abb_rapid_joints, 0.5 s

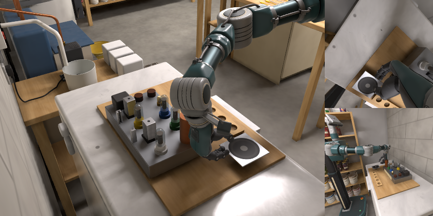R joints 82 7 -88 54 95 -102 37, 526 25 98, -82 -16 -55, 54 10 -84, 19, tips 15 30 124, 23 64 125, 6 65 125, -10 40 66, -21 39 59. Torso joints 713. Base. Camera 854 516 652, -25 -76 -60, -94 34 -4
MoveAbsJ [82.3,7.3,-88.5,54.0,95.2,-102.0,37.1], vmax, fine, tool0;
g_MoveTo 19.3;
Set_thumb [15.3,30.1,124.0];
Set_index [23.3,63.9,125.4];
Set_middle [6.4,64.8,125.0];
Set_ring [-9.7,39.7,65.6];
Set_little [-21.3,39.3,59.4];
Set_torso [713.1];
Set_base [0.0,0.0,0.0];

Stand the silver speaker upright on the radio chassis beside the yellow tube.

MoveAbsJ [79.7,6.6,-88.9,52.6,93.2,-99.6,36.2], vmax, fine, tool0;
g_MoveTo 19.8;
Set_thumb [15.3,29.2,124.0];
Set_index [23.3,63.7,125.3];
Set_middle [6.4,64.4,124.9];
Set_ring [-9.8,39.7,65.7];
Set_little [-21.1,39.5,59.5];
